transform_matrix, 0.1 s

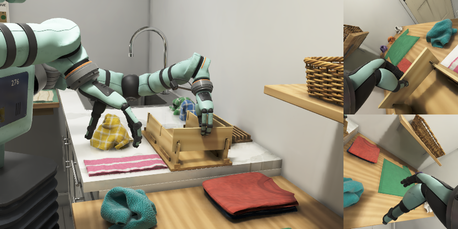R 463 -167 203, 0 0 -100, 100 0 0, 81, tips 13 -10 103, 18 89 104, 3 90 105. L 590 221 108, 4 -4 -100, -49 87 -5, 0, tips 14 -33 104, 18 -45 105, 6 -45 105. Base. Camera 721 -806 443, -21 94 -27, 97 23 3
right matrix: 0.000 1.000 -0.003 0.463 1.000 0.000 0.000 -0.167 0.000 -0.003 -1.000 0.203; gripper: 0.081; thumb: 0.013 -0.010 0.103; index: 0.018 0.089 0.104; middle: 0.003 0.090 0.105
left matrix: -0.870 -0.491 0.045 0.590 -0.492 0.870 -0.037 0.221 -0.021 -0.054 -0.998 0.108; gripper: 0.000; thumb: 0.014 -0.033 0.104; index: 0.018 -0.045 0.105; middle: 0.006 -0.045 0.105
base: 0.000 0.000 0.000

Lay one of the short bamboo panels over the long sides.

right matrix: 0.000 1.000 -0.002 0.463 1.000 0.000 0.000 -0.167 0.000 -0.002 -1.000 0.203
left matrix: -0.870 -0.490 0.043 0.589 -0.492 0.870 -0.036 0.220 -0.020 -0.052 -0.998 0.103; thumb: 0.020 -0.065 0.085; index: 0.016 -0.024 0.093; middle: 0.004 -0.031 0.098
